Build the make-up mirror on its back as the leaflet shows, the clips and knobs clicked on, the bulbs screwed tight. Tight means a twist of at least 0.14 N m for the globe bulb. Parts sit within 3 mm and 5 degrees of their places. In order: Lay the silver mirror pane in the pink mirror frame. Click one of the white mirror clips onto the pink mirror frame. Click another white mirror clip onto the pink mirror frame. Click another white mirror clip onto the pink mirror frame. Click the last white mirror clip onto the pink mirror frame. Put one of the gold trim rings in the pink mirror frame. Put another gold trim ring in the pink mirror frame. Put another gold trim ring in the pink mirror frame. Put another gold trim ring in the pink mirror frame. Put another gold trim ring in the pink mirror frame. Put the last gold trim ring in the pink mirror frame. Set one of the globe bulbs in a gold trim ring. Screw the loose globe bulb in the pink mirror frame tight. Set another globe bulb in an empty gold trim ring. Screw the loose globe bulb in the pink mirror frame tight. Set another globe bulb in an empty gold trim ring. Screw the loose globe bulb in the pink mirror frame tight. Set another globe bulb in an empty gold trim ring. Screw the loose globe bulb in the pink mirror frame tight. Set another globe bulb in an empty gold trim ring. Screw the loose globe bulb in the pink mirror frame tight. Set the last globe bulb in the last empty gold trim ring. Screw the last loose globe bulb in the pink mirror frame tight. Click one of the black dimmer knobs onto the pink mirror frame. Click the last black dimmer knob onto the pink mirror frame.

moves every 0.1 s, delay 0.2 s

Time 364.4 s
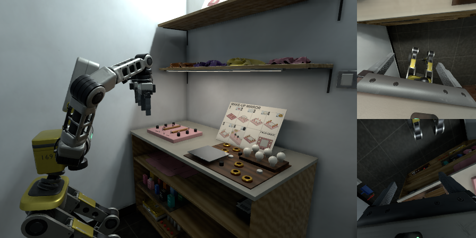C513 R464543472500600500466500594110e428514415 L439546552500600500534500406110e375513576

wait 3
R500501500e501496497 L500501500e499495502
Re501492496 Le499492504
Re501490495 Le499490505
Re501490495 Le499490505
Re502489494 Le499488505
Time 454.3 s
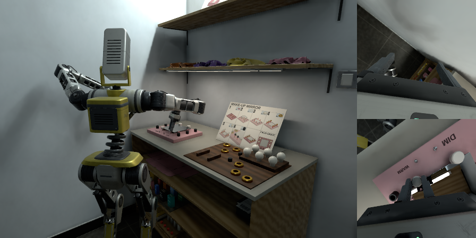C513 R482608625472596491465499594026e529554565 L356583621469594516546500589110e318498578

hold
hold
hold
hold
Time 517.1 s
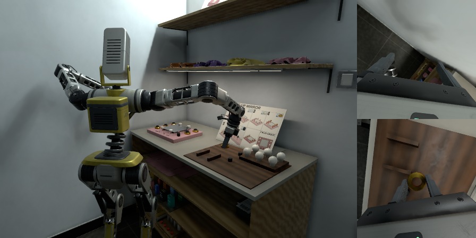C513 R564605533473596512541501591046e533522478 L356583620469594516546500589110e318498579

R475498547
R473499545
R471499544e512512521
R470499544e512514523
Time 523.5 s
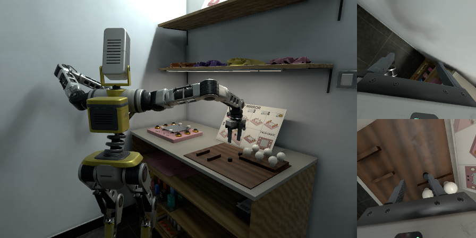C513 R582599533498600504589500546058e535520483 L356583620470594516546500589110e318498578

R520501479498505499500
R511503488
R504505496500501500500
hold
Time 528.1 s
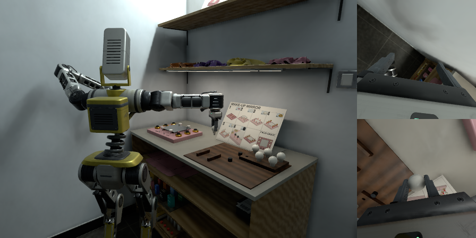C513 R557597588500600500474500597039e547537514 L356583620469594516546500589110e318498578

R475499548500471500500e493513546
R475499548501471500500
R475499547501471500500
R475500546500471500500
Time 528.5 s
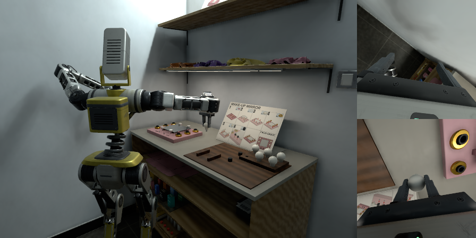C513 R546596608500600500435500576039e545545534 L356583620469594516546500589110e318498578

R476500546500472500500
R477501544500473500500
R481503536501478499500
R486503526501484499500
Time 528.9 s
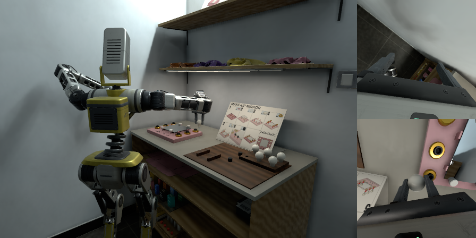C513 R535596628500600499409500543039e537548554 L356583620469594516546500589110e318498579

R493504514501491500500
R498505505
R500504500500500500500
hold
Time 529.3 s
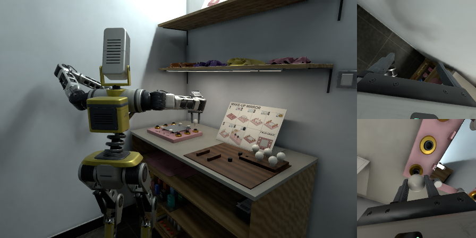C513 R530598638500600500403500523039e530548566 L356583621469594516546500589110e318498579

hold
hold
R500503498
R500506498
R501507498
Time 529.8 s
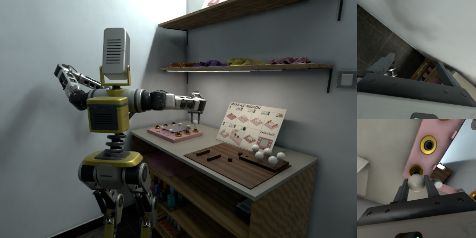C513 R530598638500600500403500523039e530549566 L356583620469594516546500589110e318498579

R501506499
R500506500
R500505500
R500504500
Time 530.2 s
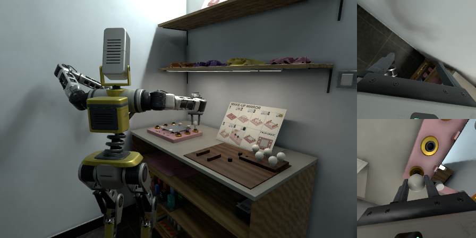C513 R530601637500600500403500523039e530550565 L356583620469594516546500589110e318498579

hold
hold
R500502500500525500500
R500501500500550500500
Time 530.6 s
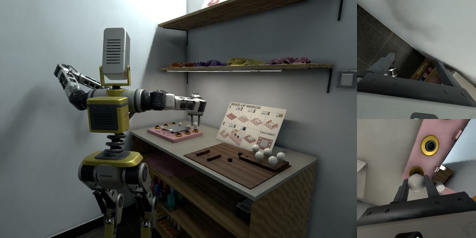C513 R530602637500600500403500523039e530550565 L356583620469594516546500589110e318498579

R500501500500559500500
R500501500500560500500
R500501500500560500500
R500501500500560500500
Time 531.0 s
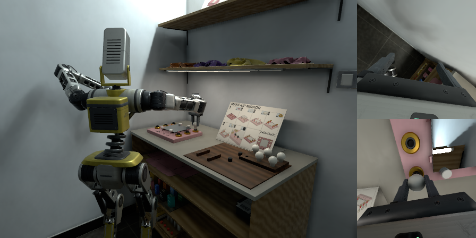C513 R530602637500600500440500580039e530551565 L356583620469594516546500589110e318498579

R500501500500560500500
R500501500500560500500
R500501500500560500500
R500501500500560500500
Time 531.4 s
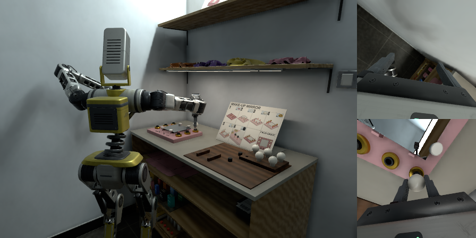C513 R530602637500600500525500597039e529552565 L356583620469594516546500589110e318498579

R500501500500561500500
R500501500500561500500
R501501500500560500500
R500501500500560499500
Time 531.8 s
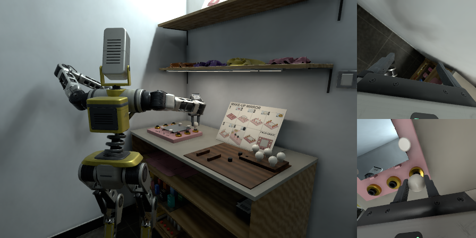C513 R530602637500600500592500540039e529553565 L356583620469594516546500589110e318498579

R500501500500560499500
R500501500500560500500
R500501500500560500500
R500501500499560500500
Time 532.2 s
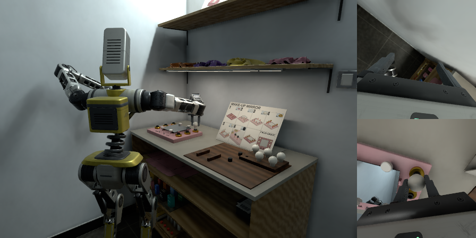C513 R530603637500600500589500454039e528555565 L356583620469594516546500589110e318498579

R500501500500560500500e496509502
R500501500500560500500
R500501500500560500500
R500501500500560500500
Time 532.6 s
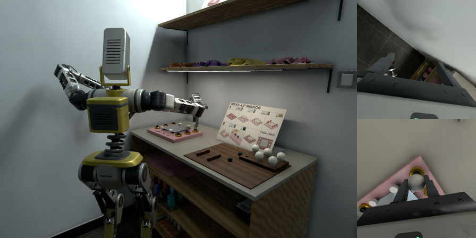C513 R530603637500600500519500402039e527557566 L356583620469594516546500589110e318498579

R500501500500560500500
R500501500500560500500
R500501500500560500500
R500501500500556500500
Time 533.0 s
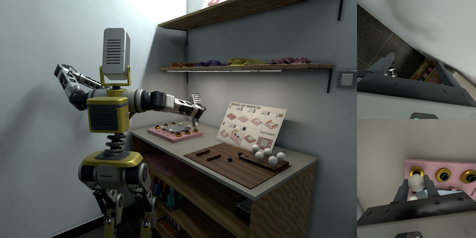C513 R530603637500600500435500424039e526560566 L356583620469594516546500589110e318498578

R500501500500537500500
R500501500500515500510
R500501500500503500509
hold
